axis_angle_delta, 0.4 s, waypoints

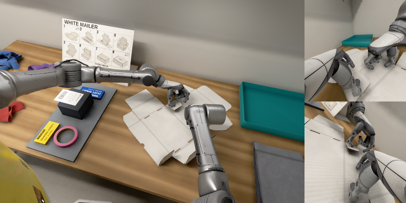R 733 -1 5, 0 0 -100, 54 84 0, 31, tips 14 16 120, 17 79 121, 7 47 80, -11 43 71. L 758 101 30, -6 -55 -84, -91 37 -18, 26, tips 15 -22 122, 16 -81 124, 7 -47 80, -11 -44 72. Base. Camera 233 -255 754, 45 48 -76, 75 -66 3

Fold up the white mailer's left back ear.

right position: -0.1 -0.3 -1.2; rotation: -0.69 0.71 -0.15 0.4; gripper: 4.5; thumb: -0.1 -0.8 0.5; index: -0.2 1.2 0.4; middle: 0.0 0.0 0.0; ring: 0.0 0.0 0.0
left position: 0.0 3.4 4.8; rotation: 0.50 -0.47 -0.73 14.5; gripper: 2.7; thumb: 0.0 0.0 0.0; index: 0.0 0.1 0.0; middle: 0.0 0.0 0.0; ring: 0.0 0.0 0.0
base: 0.0 0.0 0.0
